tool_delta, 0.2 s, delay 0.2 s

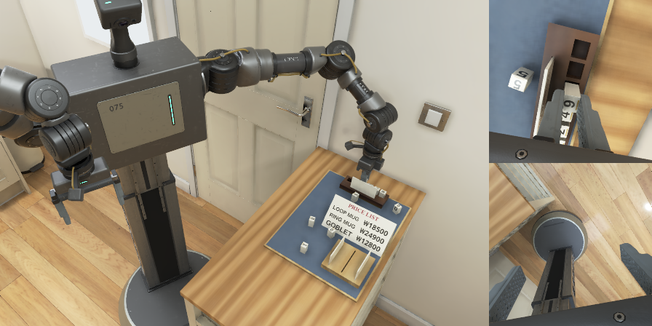R -344 697 601, 0 100 0, -88 0 -47, 110. L 444 1056 1053, 0 100 0, 62 0 78, 17. Base. Camera 1129, 0 68 73, 100 0 0

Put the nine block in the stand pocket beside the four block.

R500500500 L500500504500500500483 B500500500
